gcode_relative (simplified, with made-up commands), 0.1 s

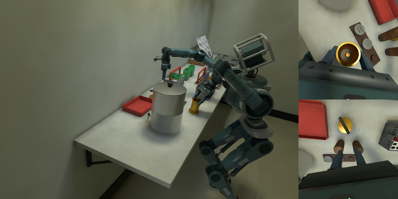R 577 -264 996, 0 0 -100, -19 -98 0, 34. L 336 -60 902, 58 12 -80, 40 -91 15, 66. Base. Camera 701 1350 1574, -1 -90 -44, -100 -2 6

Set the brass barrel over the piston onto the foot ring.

T2 G91 G1 X0.1 Y-0.3 Z-1.2 A0.6 B0.4 C0.0 S54.0
